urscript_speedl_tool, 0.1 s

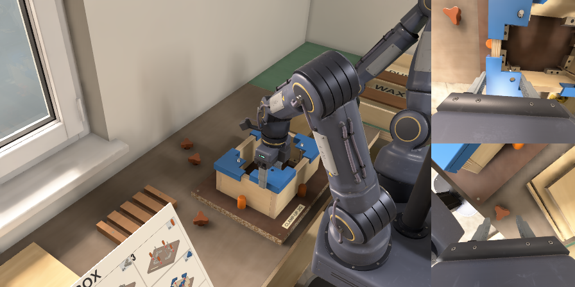R 422 840 1135, -1 100 0, -32 0 95, 57. L 157 775 881, 1 100 0, 60 0 80, 69. Base. Camera 908, 0 60 80, 100 -1 0

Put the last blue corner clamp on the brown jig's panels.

speedl(in_tool([0.000, 0.000, 0.000, 0.00, 0.00, 0.00]), a=5) # right
rq_move(122) # right
speedl(in_tool([0.002, -0.007, 0.019, 0.00, 0.00, 0.00]), a=5) # left
rq_move(129) # left
set_base([0.000, 0.000, 0.00])
